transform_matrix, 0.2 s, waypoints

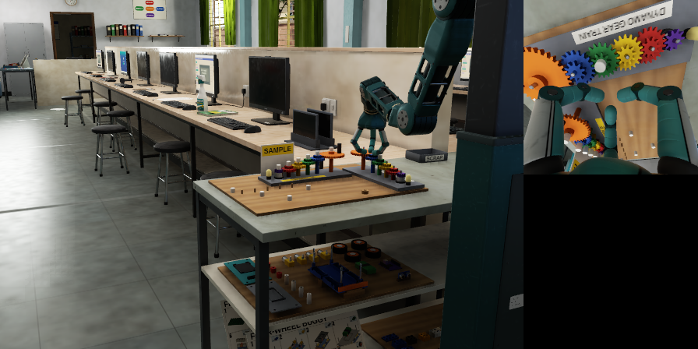R 538 -80 872, 2 2 -100, -74 67 0, 22, tips 0 -19 136, 17 10 136, -16 9 135. Base. Camera -960 968 1241, 89 -38 -24, -40 -92 0
matrix: -0.674 -0.738 0.016 0.538 -0.738 0.674 0.023 -0.080 -0.028 0.004 -1.000 0.872; gripper: 0.022; thumb: 0.000 -0.019 0.136; index: 0.017 0.010 0.136; middle: -0.016 0.009 0.135
base: 0.000 0.000 0.000

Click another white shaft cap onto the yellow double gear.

matrix: -0.593 -0.805 0.014 0.533 -0.805 0.593 0.025 -0.028 -0.028 0.004 -1.000 0.862; gripper: 0.023; middle: -0.016 0.009 0.136
